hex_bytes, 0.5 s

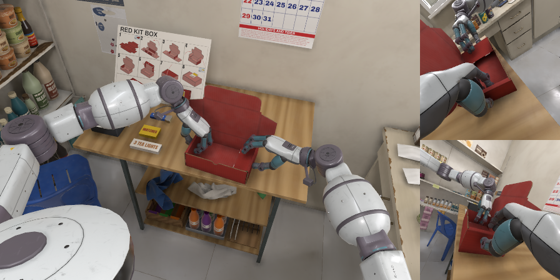R 173 839 709, -56 80 21, -60 -56 56, 41, tips 36 44 150, 31 105 155, 11 105 157. L -46 874 803, -11 99 3, -96 -11 27, 3, tips 18 -49 149, 37 -70 148, 7 -74 150. Base. Camera 1720, 1 72 69, 100 -2 0

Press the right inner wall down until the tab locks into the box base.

7E883986DACE7B15AFAC2800800800800800800800800800800800800800800800FFF800800800800800800800800800800800800
